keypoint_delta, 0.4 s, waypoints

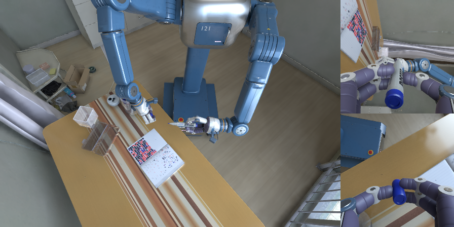R -82 753 419, 35 94 2, 18 -5 -98, 8, tips 0 -14 129, 12 11 131, -12 12 131. L 77 661 329, -100 0 2, 0 -100 0, 9, tips 0 14 129, 12 -12 131, -12 -10 131. Camera 824, 1 87 50, 100 -2 0

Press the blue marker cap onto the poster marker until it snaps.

R475496471593440490587440506t500513492i500488492m500488493 L501499500499510500500493500t500492497i500511493m500509494
